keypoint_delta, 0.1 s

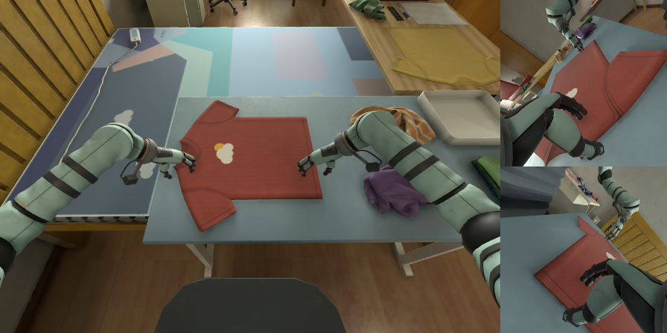R 191 562 348, 0 100 -1, -100 0 0, 52, tips 13 7 105, 18 71 106, 4 72 105. L -207 563 349, 0 100 0, -92 0 -40, 52, tips 13 -8 105, 18 -72 106, 4 -72 105. Base. Head 0 50. Camera 1370, 0 83 55, 100 0 0

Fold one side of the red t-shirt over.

R500501500504500500495500500t500500500i500501500m500500500 L500501500504500502496500498t500500500i500500500m500500500 E500499
